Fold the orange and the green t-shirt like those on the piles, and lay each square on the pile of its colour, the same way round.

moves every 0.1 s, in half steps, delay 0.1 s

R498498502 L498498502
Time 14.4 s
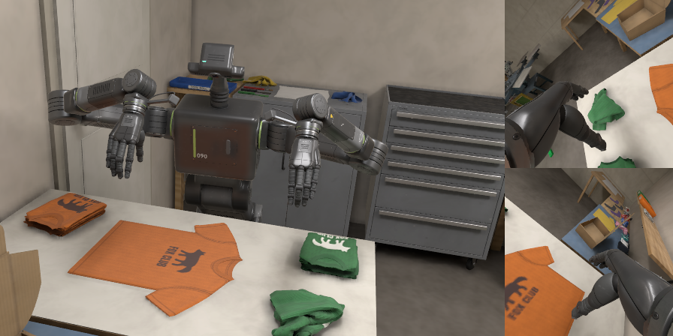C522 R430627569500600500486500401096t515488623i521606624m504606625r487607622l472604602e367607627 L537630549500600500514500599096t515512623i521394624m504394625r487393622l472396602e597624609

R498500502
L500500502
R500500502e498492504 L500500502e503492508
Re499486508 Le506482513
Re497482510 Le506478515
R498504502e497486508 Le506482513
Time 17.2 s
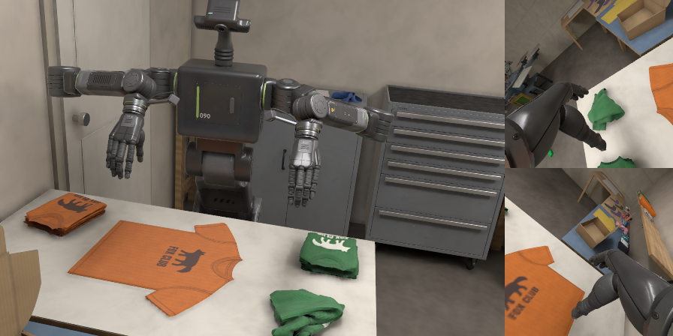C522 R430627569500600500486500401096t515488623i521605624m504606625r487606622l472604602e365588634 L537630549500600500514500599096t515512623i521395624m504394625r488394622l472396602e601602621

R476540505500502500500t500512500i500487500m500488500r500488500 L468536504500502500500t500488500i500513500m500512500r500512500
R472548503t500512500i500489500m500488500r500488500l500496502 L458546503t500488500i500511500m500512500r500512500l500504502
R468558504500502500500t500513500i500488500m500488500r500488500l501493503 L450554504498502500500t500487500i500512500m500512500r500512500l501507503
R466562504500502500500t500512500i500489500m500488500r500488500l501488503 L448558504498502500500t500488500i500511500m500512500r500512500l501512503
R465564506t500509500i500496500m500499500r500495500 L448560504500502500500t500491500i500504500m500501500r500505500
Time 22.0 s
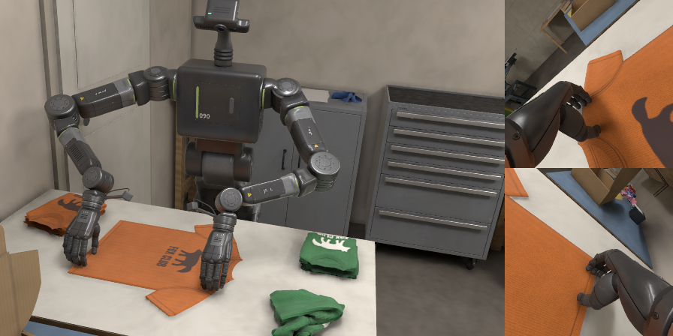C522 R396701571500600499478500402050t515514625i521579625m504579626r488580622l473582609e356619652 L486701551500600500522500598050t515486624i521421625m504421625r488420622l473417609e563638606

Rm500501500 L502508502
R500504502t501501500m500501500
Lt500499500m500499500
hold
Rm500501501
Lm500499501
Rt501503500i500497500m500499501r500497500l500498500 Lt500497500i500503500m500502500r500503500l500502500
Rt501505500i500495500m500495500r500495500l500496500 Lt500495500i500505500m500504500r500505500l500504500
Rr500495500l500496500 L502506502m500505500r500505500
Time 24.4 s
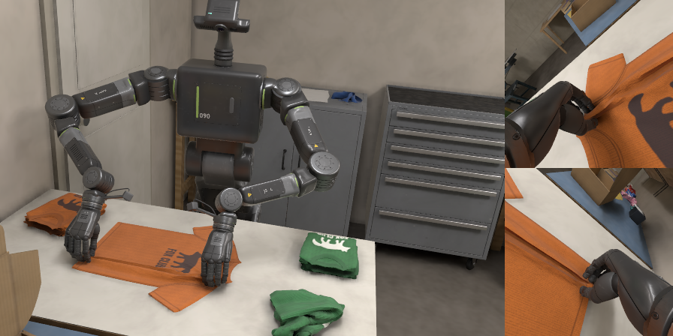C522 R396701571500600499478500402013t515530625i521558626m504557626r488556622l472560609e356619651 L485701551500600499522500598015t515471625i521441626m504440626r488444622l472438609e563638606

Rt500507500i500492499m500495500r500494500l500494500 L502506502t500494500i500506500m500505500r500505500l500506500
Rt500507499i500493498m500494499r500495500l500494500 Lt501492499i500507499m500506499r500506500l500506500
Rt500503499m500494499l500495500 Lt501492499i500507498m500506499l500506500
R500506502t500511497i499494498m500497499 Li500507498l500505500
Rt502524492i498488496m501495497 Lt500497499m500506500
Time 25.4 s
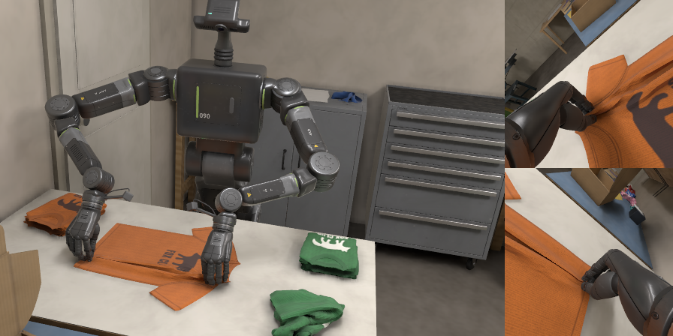C522 R396701571500600499478499402000t515537625i521551626m504551626r488547622l472549610e356619651 L485701551500600499522501597000t515463625i520448626m504448626r488453622l472451610e563638606

Rt504535482i498480490m502490495 Li499521490
hold
hold
hold
hold
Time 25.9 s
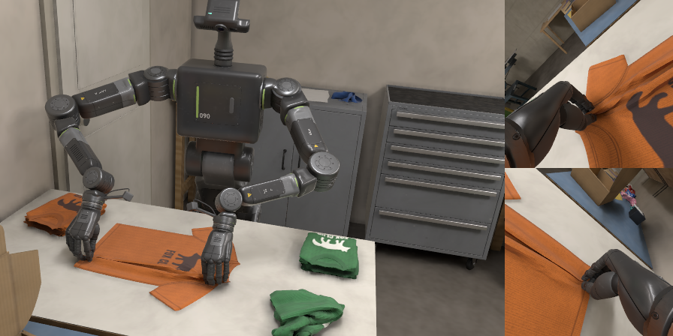C522 R396701571500600499478499402000t516538624i521552626m503550625r488547622l472549610e356619651 L485701551500600499522501598000t515462625i521448626m505448626r488453622l472451610e563638606

hold
hold
L504508502
hold
hold
hold
L504506502
R500506502
hold
hold
L502508502
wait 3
R500492502 L504494502
R500478502 L504480502
R498458502t504534483 L502460500
R500444502 L502444500
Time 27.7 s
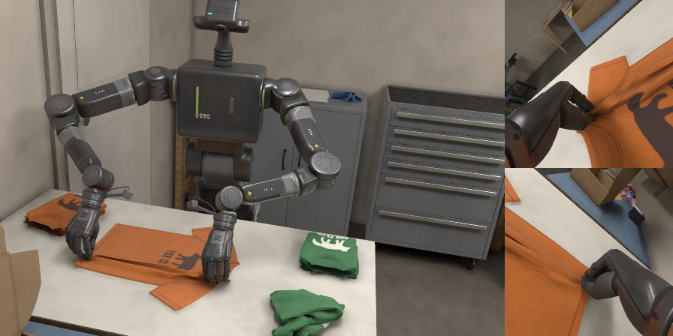C522 R396698571500600500478500402000t516539624i521552626m503550625r488547622l472549610e356618652 L485699551500600500522500598000t515462625i521448626m505448626r488453622l472451610e564637606

R502432502 L502432500
R502430500 L504430500498498500500
R503428494498498500500 L503430496e508466487
R503428490496498502500 L503430490496500500500
R506430485494500503500 L504430483494500501500
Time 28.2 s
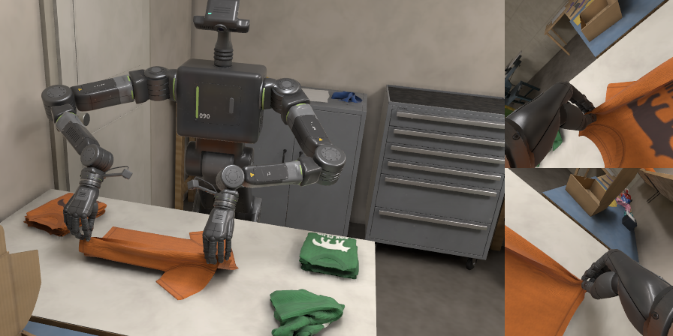C522 R396681570500600498479498402000t516539624i521552626m503550626r488547622l472549610e353611654 L486682550500600498521502598000t515462625i521447626m505448626r488453622l472451610e566631603

R506434481494500501500 L506432481494500503500
R507434477496500500500 L507432477
R505432475496500500500 L507434475496500500500
R507434473494500503500 L507434473494500501500e501466488
R507434471494500503500 L507436473494500501500e501466490
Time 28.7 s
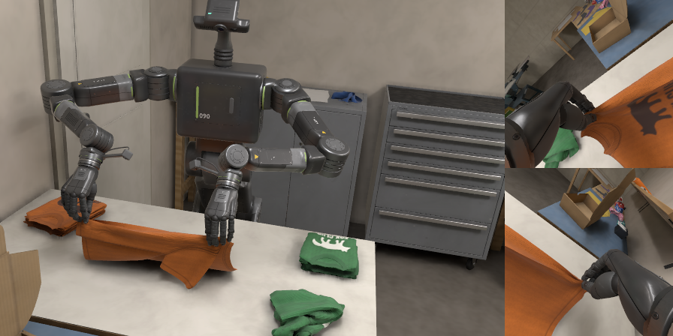C522 R397664564499600494479494403000t516540624i521552626m503550626r488547622l472549610e353606652 L487665544499600494521506598000t515462625i521447626m505448626r488453622l472451610e567623600

R507436473494500501500 L507436473494500501500e499468490
R505434473494500501500 L505436473494500501500
R505436473 L503436473
R504434469494500503500e510472481 L503434471494500503500
R502436468 L504436469
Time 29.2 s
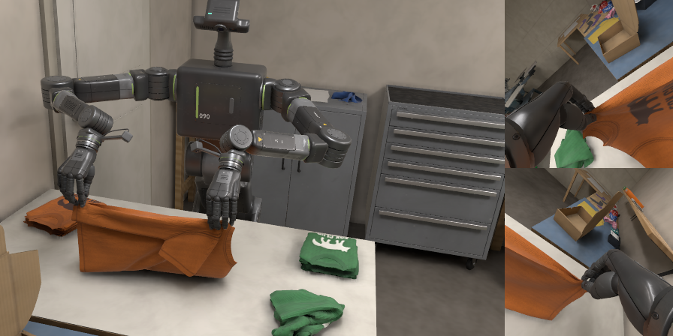C522 R398648556498599490479490403000t515540624i521552626m503550626r488547622l472549610e355601648 L487648536498599489521511597000t515462625i521447626m505448626r488453622l472451610e566615598

R502438468494500501500 L504436467494500501500
R502438468494500501500 L504440465494500501500
R502440466 L502440466494500501500
R502440464496500500500 L502440464
R503440461494500501500 L502440464496500500500
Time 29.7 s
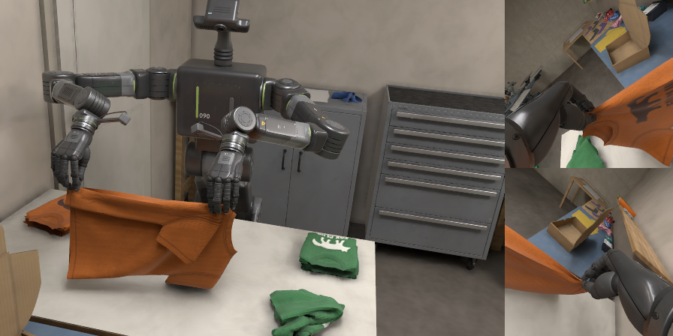C522 R398632547497599486479485403000t515540624i521552626m503550626r488547622l472549610e358595643 L488632527497599485521515597000t515462625i521447626m505448626r488453622l472451610e563608595

R503442461494500503500 L501442462494500503500e481466490
R501444462494500503500 L501444462494500503500
R502448464 L502450464494500501500
R500454468496502500500 L502454468
R501466476496500500500 L501466476496500500500
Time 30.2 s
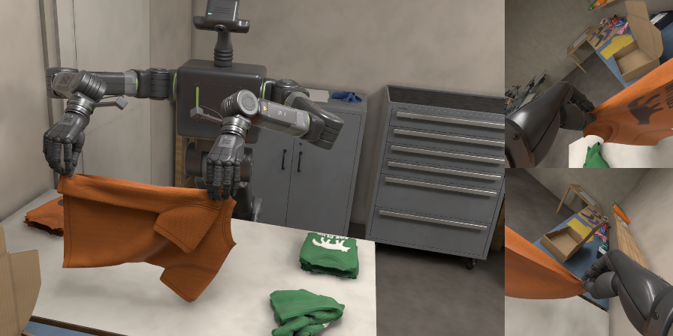C522 R398618536496598482479481404000t515540624i521552626m503550626r488547622l472549610e363590636 L488619516496598481521519596000t515462625i521447626m505448626r488453622l472451610e557600593

R502476486 L500476486
R501486494498500500500 L503488494
hold
L502498502
hold
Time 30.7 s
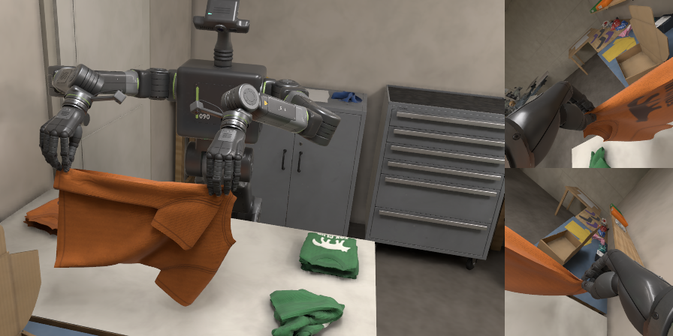C522 R398615533496598480479480404000t515540624i521552626m503551626r488547622l472549610e366588633 L488615513496598480521520596000t515462625i521447626m505448626r488453622l472451610e555597592

hold
hold
hold
R500498504
hold
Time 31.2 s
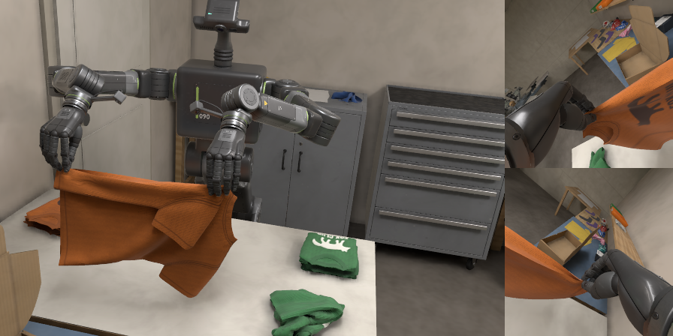C522 R398615533496598480479480404000t515540624i521552626m503551626r488547622l472549610e366588633 L488615513496598480521520596000t515462625i521447626m505448626r488453622l472451610e555597592

hold
hold
hold
hold
hold
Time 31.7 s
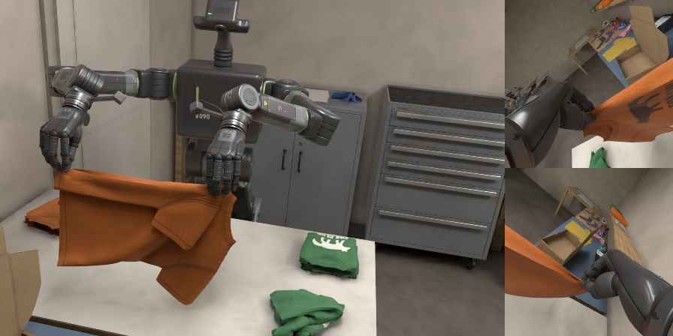C522 R398615533496598480479480404000t515540624i521552626m503551626r488547622l472549610e366588634 L488615513496598480521520596000t515462625i521447626m505448626r488453622l472451610e555597592

hold
hold
hold
hold
R503506512 L503504512
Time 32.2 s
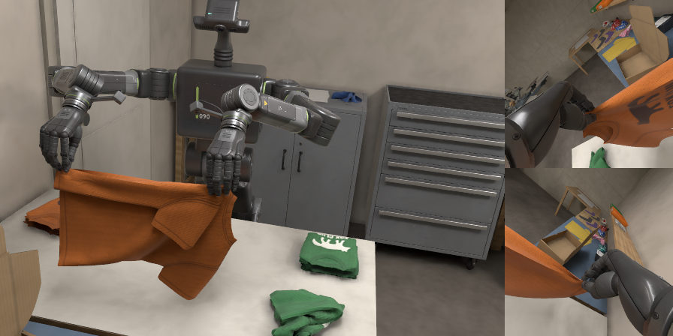C522 R398615533496598480479480404000t515540624i521552626m503551626r488547622l472549610e366588634 L488615513496598480521520596000t515462625i521447626m505448626r488453622l472451610e555597592

R507516523 L507514523
R508526535502502500500 L510526535
R511530543 L513532543500502502500
R514536551504500500500 L514536551
R512540553504500500500 L515538555
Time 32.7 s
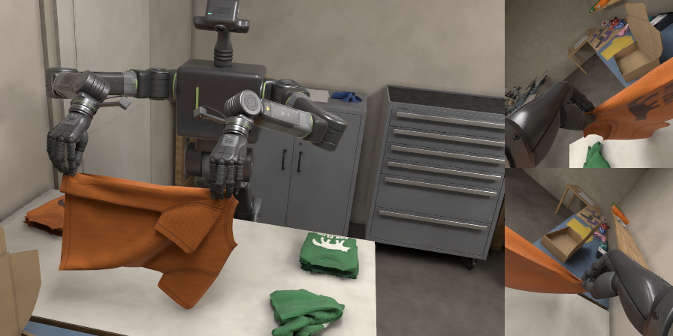C522 R400621540496598481478481404000t515540624i521552626m503551626r488547622l472549610e363590637 L489621520495598480522521595000t515462625i521447626m505448626r488453622l472451610e560601594

R513538555504500500500 L513540557
R513540557506500499500 L513540557e538518518
R513538557506500499500 L513538557
R513538555506500499500 L513538555
R513540555 L513540555
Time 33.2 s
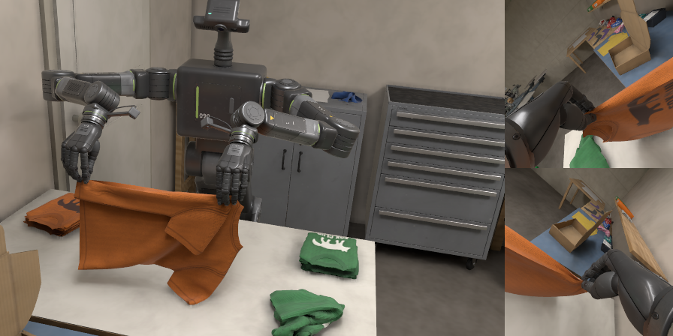C522 R403632554496599485478485404000t515540624i521552626m503550626r488547622l472549610e357594644 L492632534495598480522521595000t515462625i521447626m505448626r488453622l472451610e571607598

R511538555504500500500 L513540555
R511540555506500499500e489506522 L513542555
R512542553508500499500 L513544555
R512542551508500497500 L512544553
R512544551508500497500 L512544551
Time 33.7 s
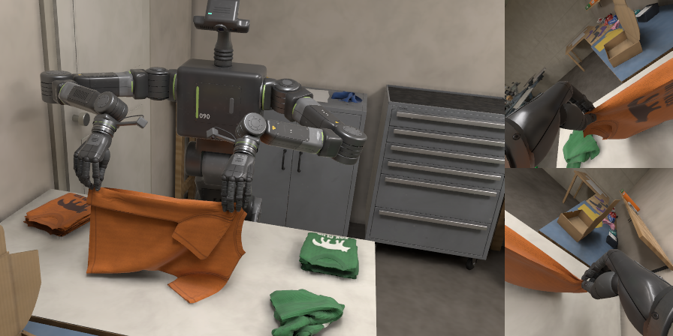C522 R406643568497599490478489403000t515540624i521552626m503550626r488547622l472549610e354597650 L496643548495598480522521595000t515462625i521447626m505448626r488453622l472451610e578614603

R510548551508500499500 L510546551
R510546549508500499500 L510546551e521518520
R510546547508500499500 L512546549e519518520
R510546547508500499500 L512548549e517520520
R512548549508500499500 L510548549
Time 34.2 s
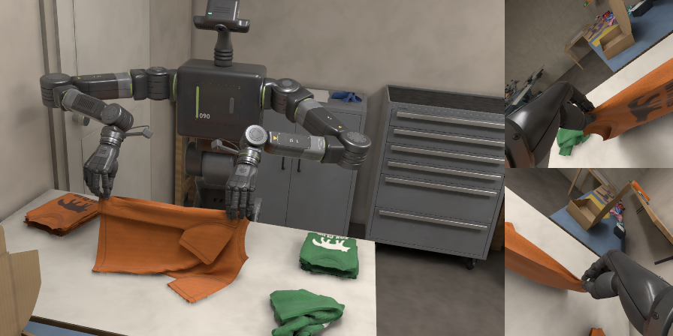C522 R408654580499600496478496403000t515540624i521552626m503550626r488547622l472549610e351601655 L498654560495598480522521595000t515462625i521447626m505448626r488453622l472451610e584620609

R510548547508500497500 L510548549
R510550547508500497500 L512548547
R510548545508500499500 L512550547
R511548545508500499500 L512550547
R510550545508500499500 L510552547
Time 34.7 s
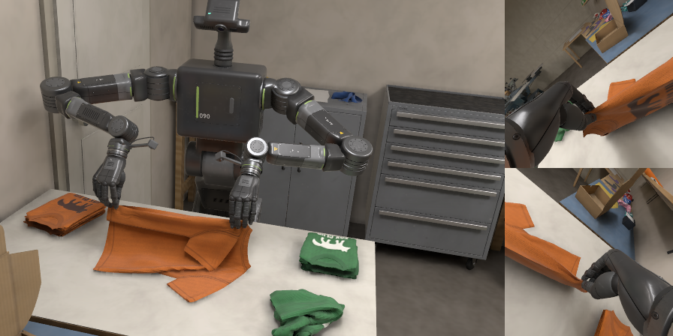C522 R411669593500600504478504403000t515540624i521552626m503550626r488547622l472549610e350606658 L501669573495598480522521595000t515462625i521447626m505448626r488453622l472451610e588627615

R510552545508500499500 L510552545e509522523
R509552543508500497500 L510550545e509520521
R511552543508500497500 L511552543e509522523
R509552543510500499500 L511554543e507526525
R511552541508500499500 L509552543e505526526
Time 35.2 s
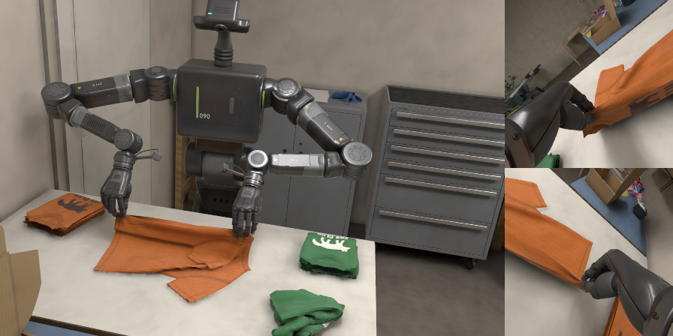C522 R413683605502599511478511403000t515540624i521552626m503550626r488547622l472549610e350611661 L503683585495598480522521595000t515462625i521447626m505448626r488453622l472451610e590633621

R509552539508500499500 L509552543e505524526
R508548535508500497500 L509548537
R508542531508500497500 L508542531
R505532524 L507534523
R504522516504500500500 L504522516
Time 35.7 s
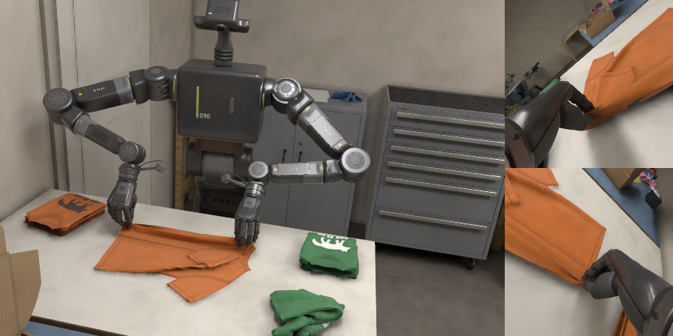C522 R416696615504598518478518404000t515540624i521552626m503550626r488547622l472549610e351616662 L505695595495598480522521595000t515462625i521447626m505448626r488453622l472451610e591639627

R501510508 L503510508
L500504504
hold
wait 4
R500500498 L500500498
R500500496
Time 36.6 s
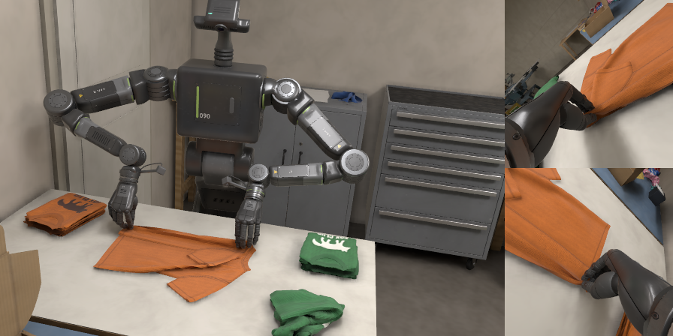C522 R416698616504598519478519404000t515540624i521552626m503550626r488547622l472549610e351618662 L506698596495598480522521595000t515462625i521447626m505448626r488453622l472451610e592641629

hold
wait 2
Rt503529486i498482492m502493496r500502500l500502500 Lt503468485i498518492m500508496r500498500l500498500
Rt501510495i499499498m501505498r500507500l498509501 Lt501488494i500500499m499496499r500493500l498490501
Rt500488500i500516500m500516500r499523500l499521501 Lt499511500i499486500m500483500r499477500l499478501
Rt499479501i500521500m501522501r499525500l500523500 Lt499521500i498480499m500478500r499475500l500477500
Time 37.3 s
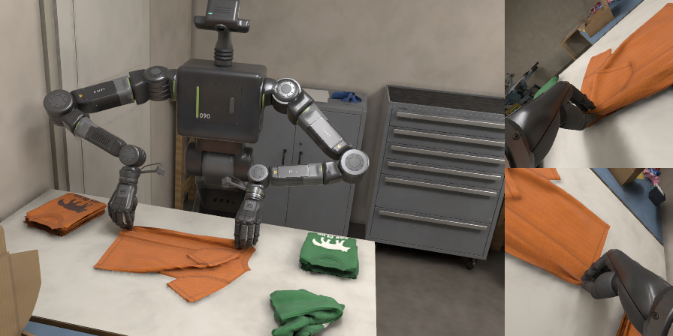C522 R416698616504598519478519404000t516540624i521553626m503552625r488549622l472552610e351618662 L506698596495598480522521595000t516460624i524446626m504447625r488451622l472448610e592641629

Rt499475501i500520499m501519500r500519500l501516499 Lt500525501i498482499m500481500r500481500
Rt500486500i500511499r501509499l501507499 Lt500514500i499488499m500491500r501491500l502493499
Rm500503499l501504499 Lt500504500i499496500m500498500l501496499
Rt500501500
Ri500499500
